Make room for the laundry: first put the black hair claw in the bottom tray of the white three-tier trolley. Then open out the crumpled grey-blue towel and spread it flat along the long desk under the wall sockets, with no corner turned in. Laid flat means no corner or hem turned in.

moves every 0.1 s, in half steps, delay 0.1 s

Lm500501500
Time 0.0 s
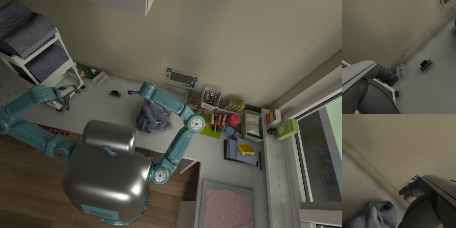C561 R497713392500600500518500598096t515488623i521606624m504606625e557687340 L394715374500600500482500402096t515512623i521394624m504394625e333709333

L517516518501500508500t500494501i500506501m500506500
L541542546503500520500t500489501i500511501m500512500
L561558568504498526500t500492501i500507501m500511500
L565562571506498527500t500494500i500505500m500505500
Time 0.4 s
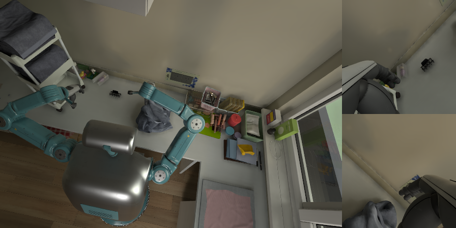C561 R497713392500600500518500598096t515488623i521606624m504606625e557687340 L400721381490600501482499402086t515504624i521403626m504403625e335706337

L563562569506500529500t500496500
L563562571506500529500t500489501i500507501m500502500e577472579
L565564571506500527500t500498500i500499500m500501500e584476574
L565564571506500527500t500502500i500500499e590488573
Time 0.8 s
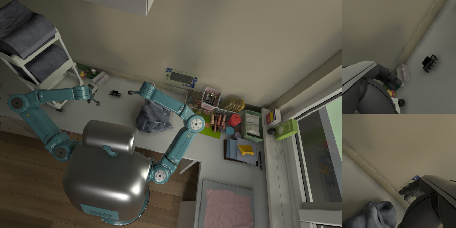C561 R497713392500600500518500598096t515488623i521606624m504606625e557687340 L412734396469595504483499401074t515496625i521408626m504406625e350700355

L563562571506498527500
L563562571508498527500
L563566571508500527500
L564566573506500529500
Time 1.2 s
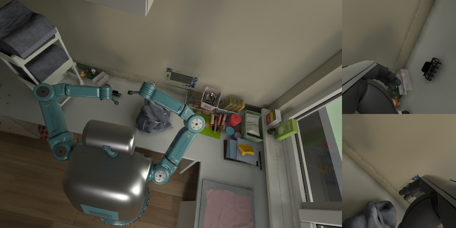C561 R497713392500600500518500598096t515488623i521606624m504606625e557687340 L425747412450586507485499401078t515499625i521407625m504406625e370699371

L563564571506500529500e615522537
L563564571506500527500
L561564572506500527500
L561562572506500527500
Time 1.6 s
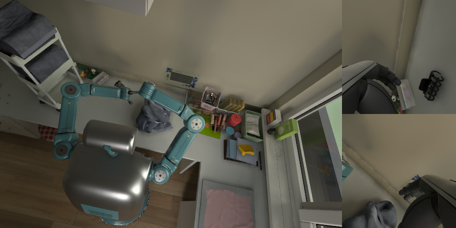C561 R497713392500600500518500598096t515488623i521606624m504606625e557687340 L438761428433573509486499401078t515500625i521407625m504406625e395705380

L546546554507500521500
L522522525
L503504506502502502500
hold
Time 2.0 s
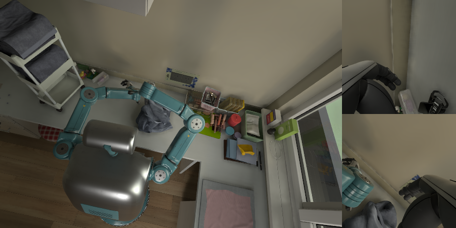C561 R497713392500600500518500598096t515488623i521606624m504606625e557687340 L445768437424564511486500401078t515500625i521407625m504406625e414714381

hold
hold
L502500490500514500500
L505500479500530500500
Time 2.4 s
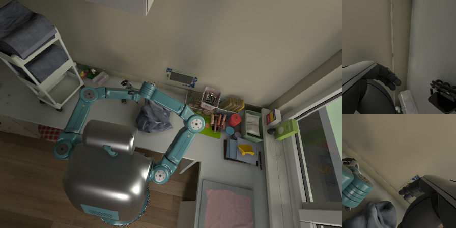C561 R497713392500600500518500598096t515488623i521606624m504606625e557687340 L445768436424564512484500401078t515500625i521407625m504406625e414714381

L506500475500536500500e456476501
L508500474500536498500e459474498
L508500474500536500500
L506500475498534500500
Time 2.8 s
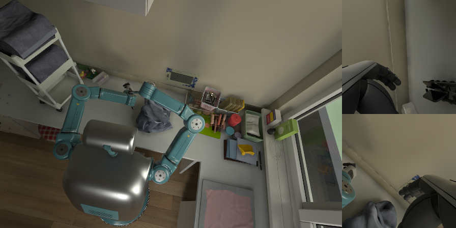C561 R497713392500600500518500598096t515488623i521606624m504606625e557687340 L447768432430564532459501409078t515500625i521407625m504406625e405709381

L506500475498534500500
L506500475500536500500
L504500475500536500500
L504500475500534498500
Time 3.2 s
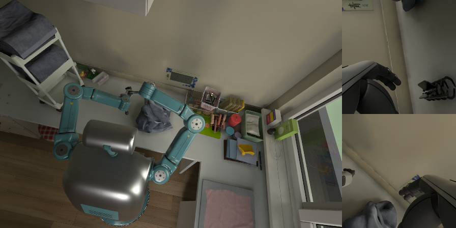C561 R497713392500600500518500598096t515488623i521606624m504606625e557687340 L449768427441564549436500423078t515500625i521407625m504406625e396707380

L505502477498534500500
L505502477498536500500e460490490
L505500477500536500500
L503502479500534500500t500499500i500501501m500501500
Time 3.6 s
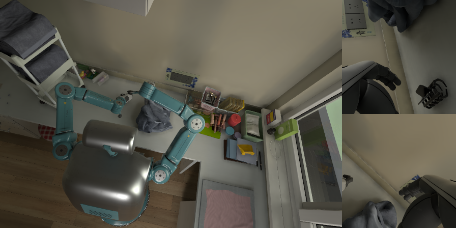C561 R497713392500600500518500598096t515488623i521606624m504606625e557687340 L451768422456564563418500443078t515500625i521407625m504406625e387705378

L499518490500528500500
L493534507500520500500i500505500m500503500
L486552526t500496500i500504500m500505500
L484562541m500504500e491536505
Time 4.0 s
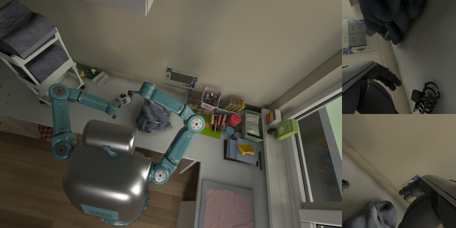C561 R497713392500600500518500598096t515488623i521606624m504606625e557687340 L451773422469564570409500459074t515499625i521410625m504408625e379707377

L484560539498500498500t500501500m500501500e497534505
L487548532t500496500i500504500m500501500e494530503
L491528518t500499500i500501500e498518502
Lt500497500i500501500m500502500
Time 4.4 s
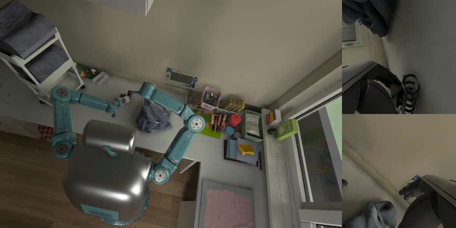C561 R497713392500600500518500598096t515488623i521606624m504606625e557687340 L447785430469565569409500459068t515495625i521413626m504411625e378715378

Lt500500499i500498500m499500500
Lm500499500
L500500500t500501500m500499500
hold
Lt500493500i500504500m500505500
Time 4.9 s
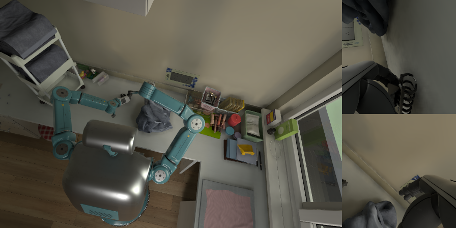C561 R497713392500600500518500598096t515488623i521606624m504606625e557687340 L447785430469565570409500459068t515495624i521412626m504411625e378716378

Lt500494500
Li500504500m500505500
Lt500495500i500505500m500505500
Lm500505500
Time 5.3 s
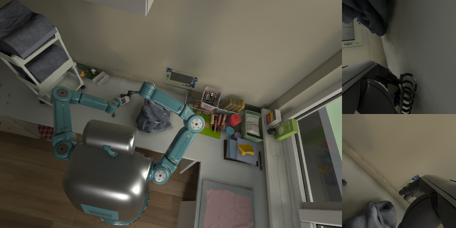C561 R497713392500600500518500598096t515488623i521606624m504606625e557687340 L447785430469565570409500459058t515489624i521416626m504417625e378716378

Lt500496500i500505500m500505500
Lt500496500i500505500m500505500
Lt500496500i500505500m500505500
Lt500496500i500505500m500505500
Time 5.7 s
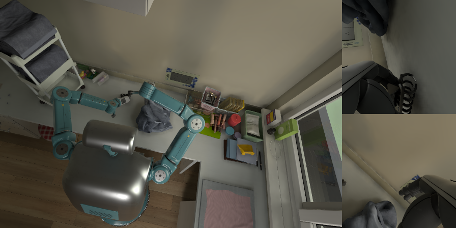C561 R497713392500600500518500598096t515488623i521606624m504606625e557687340 L447785430469565570409500459046t516484624i521422626m504423625e378716378

Lt500496500i500505500m500505500
Lt500496500i500506500m500505500
Lt499496500i500506500m500505500
Lt499496500i500506500m500505500
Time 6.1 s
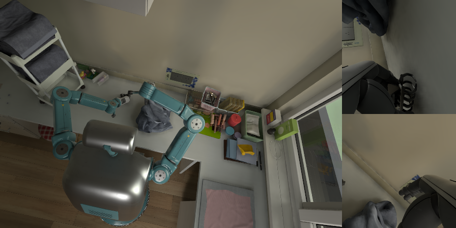C561 R497713392500600500518500598096t515488623i521606624m504606625e557687340 L447785430469565570409500459035t516480624i521429626m504429625e378716378

Lt500496500i500506500m500505500
Lt500496500i500506500m500505500
Lt500501500i500501500m500505500
Lt500501500m500505500
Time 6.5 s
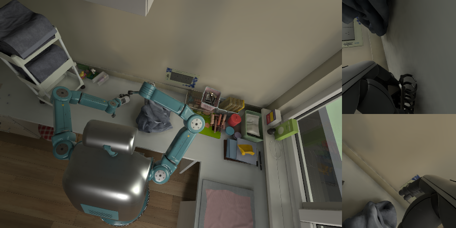C561 R497713392500600500518500598096t515488623i521606624m504606625e557687340 L447785430469565570409500459027t515477625i521435626m504435626e378716378

Lt500497499i500503499m500500499
Lt501491499i500506499m500500499
Lt501492499
Li500505499m500502500
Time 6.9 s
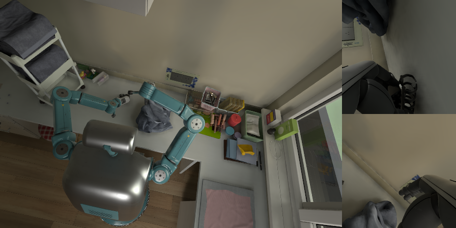C561 R497713392500600500518500598096t515488623i521606624m504606625e557687340 L447785430469565570409500459025t515476624i521436626m504436625e378716378

Lt500494499
Lt500493498i500506498m500503499
hold
hold
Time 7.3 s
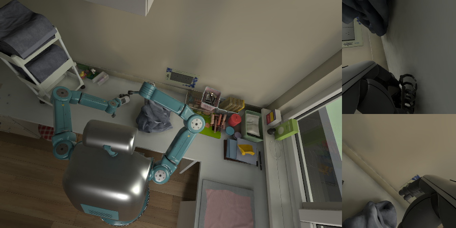C561 R497713392500600500518500598096t515488623i521606624m504606625e557687340 L447785430469565570409500459023t515475624i522437625m504437625e378716378

L498460500t500493499
L494424499i499505499
L475424494502490500500t500492499i499506499
L454450489504478499500e475470483
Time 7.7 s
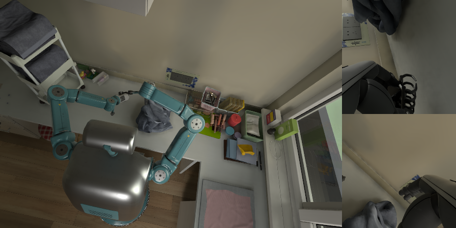C561 R497713392500600500518500598096t515488623i521606624m504606625e557687340 L446775429469565570409500459022t515475624i521437625m504437625e376711376

L435470487504470497500m500503499e469480482
L425482485506468497500t501491498i500507498e463492481
L418486482506466497500e465498481
L418488482506464497500
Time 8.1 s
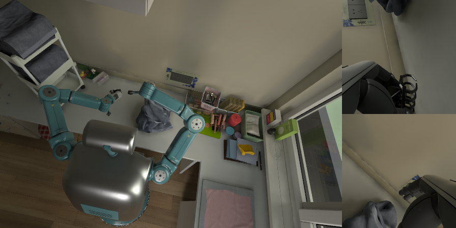C561 R497713392500600500518500598096t515488623i521606624m504606625e557687340 L431769426456563564420504440022t515474624i521438626m504437625e369707372

L421488484506464497500t500491498
L421486484506466497500
L420484482506466497500e458520476
L418486482504464497500
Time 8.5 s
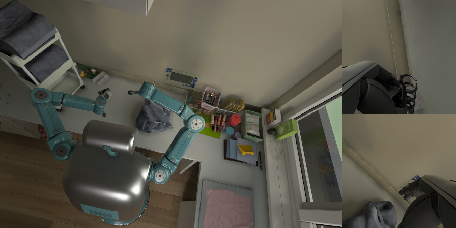C561 R497713392500600500518500598096t515488623i521606624m504606625e557687340 L413766421442562553438509422021t515474624i522438626m504437625e360708367

L417488484504464497500
L419488484506466497500
L419486484506466497500
L419486484504464497500
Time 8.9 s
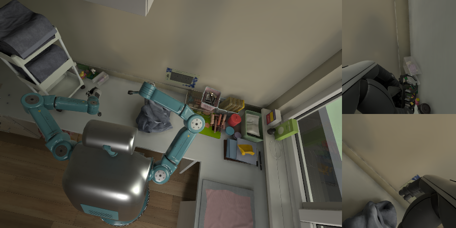C561 R497713392500600500518500598096t515488623i521606624m504606625e557687340 L395763417432562539461513409021t515474624i522438626m504437625e351711361

L419486484504464497500e471502470
L425486485506468497500
L452492491504480499500
hold
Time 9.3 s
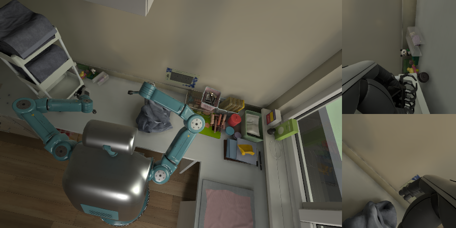C561 R497713392500600500518500598096t515488623i521606624m504606625e557687340 L378760412426563524484517403021t515474624i522438626m504437625e344713354

hold
hold
L462502516
L426504533
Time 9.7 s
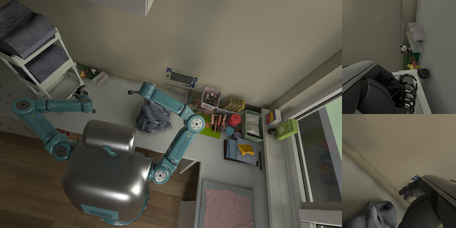C561 R497713392500600500518500598096t515488623i521606624m504606625e557687340 L377760413426563523485517403021t515474624i522438626m504437625e344713353

L411504540
R500500500 L413504539
L415506539
L422510534
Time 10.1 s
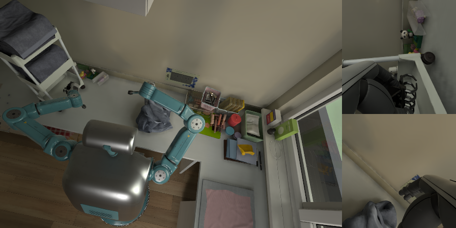C561 R497713392500600500518500598096t515488623i521606624m504606625e557687340 L358761421425563522485517403021t515474624i522438626m504437625e336718342

L447522524
L472534512
L488542504500500498500
L496544501
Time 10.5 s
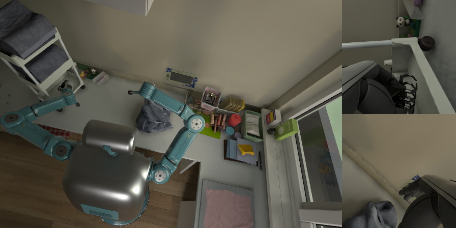C561 R497713392500600500518500598096t515488623i521606624m504606625e557687340 L347767425425563522485517403021t515474624i522438626m504437625e333721337

L502528500
hold
hold
L500500500
Lt500493499i499505498m501502500
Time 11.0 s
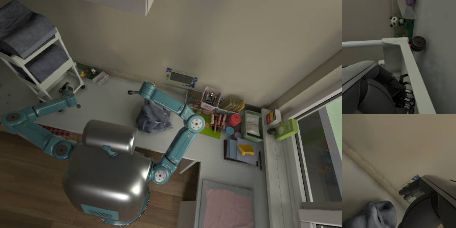C561 R497713392500600500518500598096t515488623i521606624m504606625e557687340 L347772425426563522485517403021t515474624i522438626m504437625e334722338

Lt500498500i500502500m500501500
Lt500501500i500499500m500499500
Lt500501500i500499500m500498500
Lt500502500i500498500m500497500
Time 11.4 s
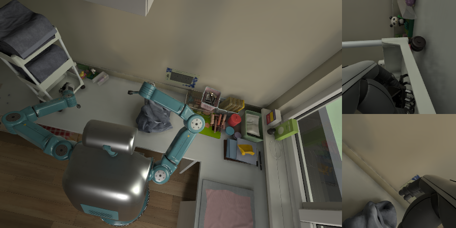C561 R497713392500600500518500598096t515488623i521606624m504606625e557687340 L347772425426563522485517403023t515475624i522437626m504437625e334722338

Lt500502500i500498500m500497500
Lt500506500i500493500m500493500
Lt500511500i500487500m500488500
Lt500515500i500483499m500485500
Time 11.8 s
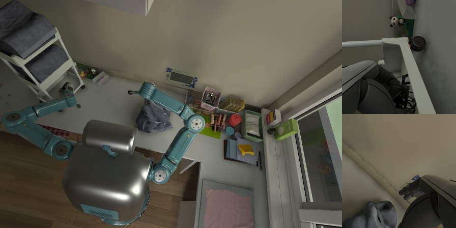C561 R497713392500600500518500598096t515488623i521606624m504606625e557687340 L347772425426563522485517403030t515478624i522433626m504433625e334722338

Lt500510500m500488500
Lt500504500
Li499498500
Lt500499500
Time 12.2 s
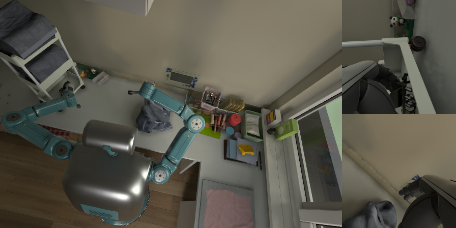C561 R497713392500600500518500598096t515488623i521606624m504606625e557687340 L347772425426563522485517403058t515491624i522417625m504418625e334722338

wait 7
L502494500
L513468494
R506502497500498500500t500502501i500498501m500497500 L526442488
R522512485502492500500t500508501i500492501m500492500 L540440482
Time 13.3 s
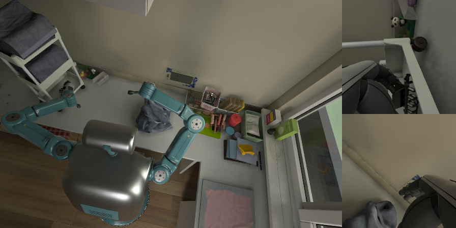C561 R497713392500600500518500598096t515488623i521606624m504606625e557687340 L348769425426563522485517403058t515490624i521417625m504417625e333722338

R541524474504484499500t500511501i500489501m500488500 L551452478
R561536461504476501500t500512500i500487500m500488500 L565468472
R577544450504472501500t500512500i500489500m500488500 L572480467
R585546445506470499500t500512500i500489500m500488500 L574486465
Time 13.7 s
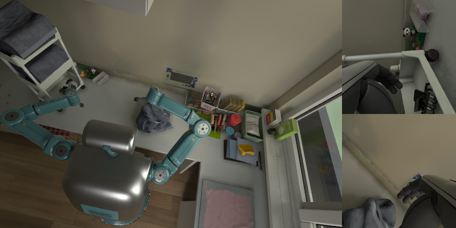C561 R505718387500600503507497600080t515499624i521593626m504595625e569692334 L359758420426564522485517403058t515490624i521417625m504417625e335719340

R583548447506468499500t500505500i500498500m500499500 L574488465
R578548452504468501500t500514500i500492500m500496500 L566484468e535472545
R572546457504470501500t500504500i500497500m500496500 L556480467t500498500i500502500m500502500
R554542470504474499500t500508500i500494500 L537474466496506488500t500496500i500503500
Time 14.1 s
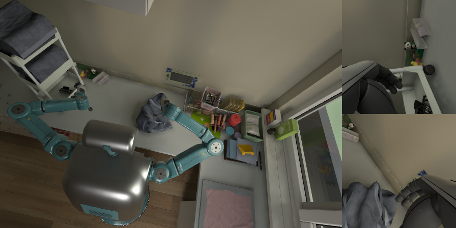C561 R523728376498600507484492598060t515511624i521585626m504587625e588707315 L375755413426563523485517403058t515490624i521417625m504417625e341715350

R536542486502480500500t500497500i500500499m500498500 L521470466490514475500t500498500i500502500
R522540499500484500500i500501500m500499500 L503466467489518469500t500496500i500503500m500502500
R517540506500486500500i500501500 L493462467489520469500t500501500i501500500m501500500
R513540508502486502500 L489462467487520470500t500501500i500499500
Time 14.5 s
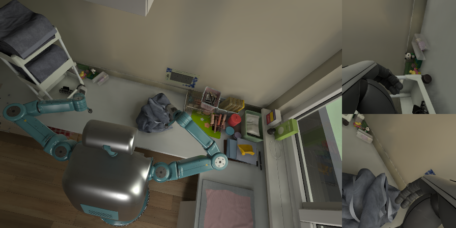C561 R532737373497600509468490594053t515514624i521581625m504582625e594716301 L381749406438574525479515403053t515487624i521419625m504419625e337714344

R511540508502486502500 L487462468487518470500i500499500m500499500
R511540508502486502500 L487460468489518467500
R511540508502486500500 L487462468489520467500
R511540508502486500500 L487462468489520469500
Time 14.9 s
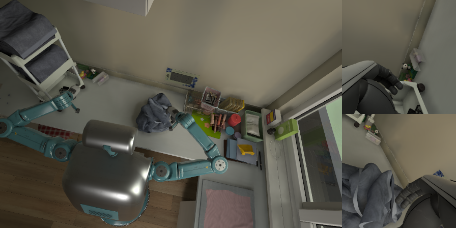C561 R535746374495599510458488590054t515512624i521581625m504582625e595720296 L379741399461589526468513406054t515488624i521419625m504418625e330720327

R513540508502484502500 L487462470487518470500
R513540506502484502500 L487464470487518470500
R513538508502486500500 L487464470487520470500
R511538508500486500500 L487464470487520468500
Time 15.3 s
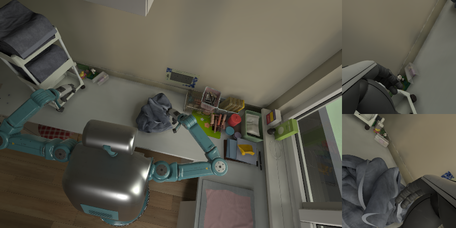C561 R537755376493599511448487584054t515512624i521581625m504582625e596723294 L378733391486597522458515410054t515488624i521419625m504418625e327726317

R511536508500486502500 L490466471489518469500
R507524503 L493480483493510483500
hold
L500500500498500500500
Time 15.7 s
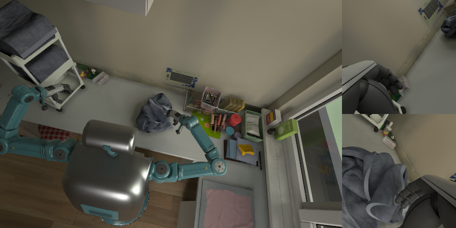C561 R539762378491599511441486579054t515512624i521581625m504582625e596724293 L376727386508598516450518415054t515488624i521419625m504418625e327730313

hold
R502504498
R509534480502496500500
R519566465502492500500
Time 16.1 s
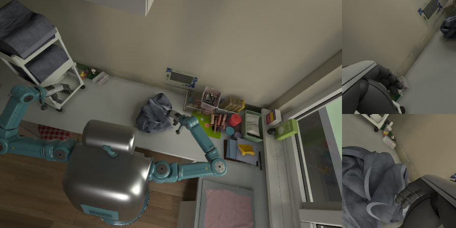C561 R539762377491599511441486579054t515512624i521581625m504582625e596725293 L376727386508598515450517415054t515488624i521419625m504418625e327729314

R519576463500492500500 L502500498
R512572474500494498500
R501562492
R491550507
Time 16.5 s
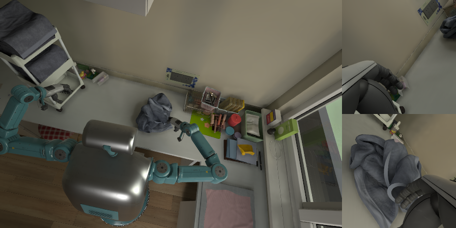C561 R543777371491599511437486576054t515512624i521581625m504582625e596726285 L376727385508598515450517415054t515488624i521419625m504418625e327729314

R481532523
R476514532e497504547
R483502523
R493498509500500500500
